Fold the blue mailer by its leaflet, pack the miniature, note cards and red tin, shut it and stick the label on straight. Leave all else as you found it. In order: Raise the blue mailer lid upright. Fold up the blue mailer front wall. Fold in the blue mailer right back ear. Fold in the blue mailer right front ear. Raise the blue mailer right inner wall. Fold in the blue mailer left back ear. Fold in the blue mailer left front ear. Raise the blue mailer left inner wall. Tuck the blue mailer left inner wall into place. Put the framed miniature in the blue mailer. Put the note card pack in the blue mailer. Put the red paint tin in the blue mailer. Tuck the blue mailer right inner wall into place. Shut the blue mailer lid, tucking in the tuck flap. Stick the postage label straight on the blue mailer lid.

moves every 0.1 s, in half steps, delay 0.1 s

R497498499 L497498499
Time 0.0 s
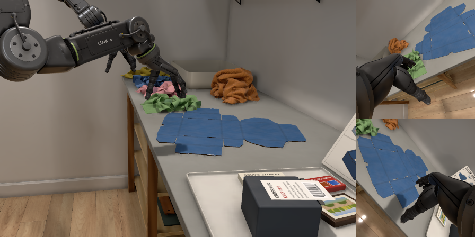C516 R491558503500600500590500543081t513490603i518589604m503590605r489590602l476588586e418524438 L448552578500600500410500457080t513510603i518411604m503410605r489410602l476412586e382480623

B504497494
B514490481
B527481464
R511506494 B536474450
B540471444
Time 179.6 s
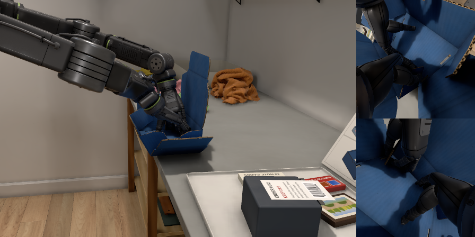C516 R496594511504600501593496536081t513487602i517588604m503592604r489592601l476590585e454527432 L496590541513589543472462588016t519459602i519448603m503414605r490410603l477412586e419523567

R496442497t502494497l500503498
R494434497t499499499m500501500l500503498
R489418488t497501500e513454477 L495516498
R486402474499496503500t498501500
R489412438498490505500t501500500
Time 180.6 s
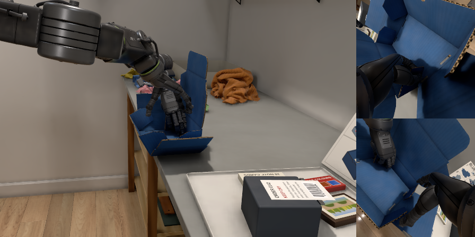C516 R494565484498600499586502550081t513484600i517593603m503596602r489596599l476593582e452509401 L496591541515591540472465589016t519459602i519448603m504414605r490410603l477411585e418524568

R510476374516472525500
R515488376527470533500
R519496379536470537500
R521504387538472536500
R521532404527482524500
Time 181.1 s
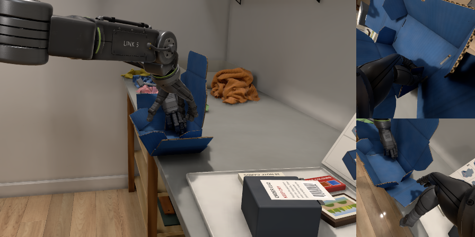C516 R496562458473595515571510569081t513484600i517593603m503596602r489596599l476593582e440509382 L496591541515591540472465589016t519459602i519448603m504414605r490410603l477411585e418524568

R520562423516492512500
R516582437
R513580448500500500500
R510558463e500516504
R505534479
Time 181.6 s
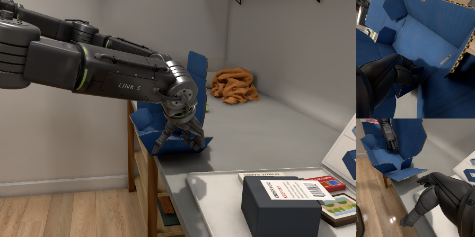C516 R499577443467592520568508573081t513484600i517593602m503596602r489596599l476593582e437516380 L496591541515591540472465589016t519459602i519448603m504414605r490410603l477411585e418523568

R502514492
hold
R500502500
hold
hold
R489506535499500498500t500496498i500506496m500504497r500504497l500504497
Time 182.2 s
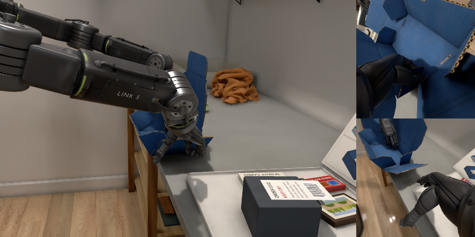C516 R499579442468593519568509573081t513484600i517594602m503596602r489596599l476593582e438516380 L496591541515591540472465589016t519459602i519448603m504414605r490410603l477411585e418523568

R481508567495502496500t502491495i500511492m500509493r500509493l500506494
R474494587490510481500t499487491i500513490m500513490r501512491l498509491
R470474587486520466500t500490492i500512490m500511492
R465468583489528454500m500507495r500507494
R464474581493532449500t500497497i501504496 Lm498495500l499501501
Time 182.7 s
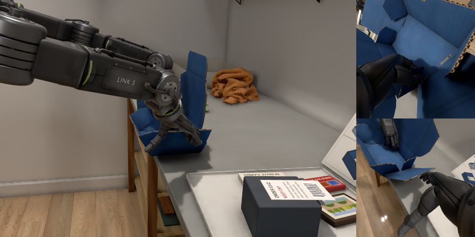C516 R495577458486598514576502565081t513470591i517609591m503610592r490609590l475601575e439513381 L496591541515591540472465589016t519459602i519448603m504414605r490410603l477411585e418523568

R468488581497536447500i501502498l499503496 Lm497494500l498502501
R474498582500540445500 Lm497494500
R479506588508540443500t500500499i500501499e518582554 Ll497501501
R480510593518538445500l499503497e517594570 Ll499504503
R480512593517526459500e518582576 Lm500493500
